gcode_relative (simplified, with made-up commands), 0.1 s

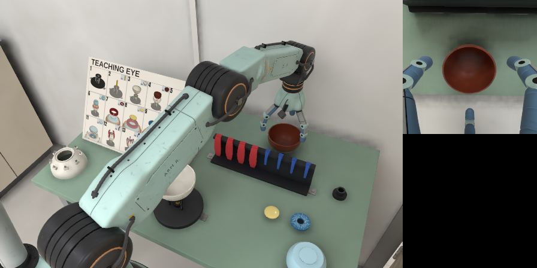R 660 -101 899, -1 -1 -100, 40 92 -1, 130, tips 0 -73 147, 63 36 147, -63 36 147. Base. Camera -131 -339 1646, 58 42 -70, 54 -84 -6

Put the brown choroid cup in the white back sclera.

G91 G1 X0.0 Y-0.1 Z-0.8 A-0.1 B-0.1 C-0.2 S129.7
